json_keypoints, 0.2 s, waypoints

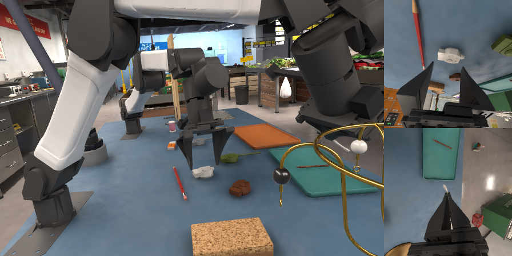R 575 -304 137, 50 31 -81, 75 31 58, 3. L 356 -166 38, 10 -38 -92, 96 28 -1, 63. Camera 360 -707 274, -4 96 -26, 100 2 -8
{"right": {"points": [515.7, -341.4, 233.8, 566.7, -307.4, 130.1, 583.8, -300.3, 143.3]}, "left": {"points": [343.7, -120.1, 148.7, 396.0, -154.1, 38.2, 316.5, -177.5, 38.8]}}

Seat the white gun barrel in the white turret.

{"right": {"points": [516.1, -341.7, 233.6, 568.8, -307.9, 130.8, 583.7, -301.5, 142.5]}, "left": {"points": [340.8, -117.6, 133.1, 393.7, -152.2, 23.0, 314.3, -175.7, 23.3]}}
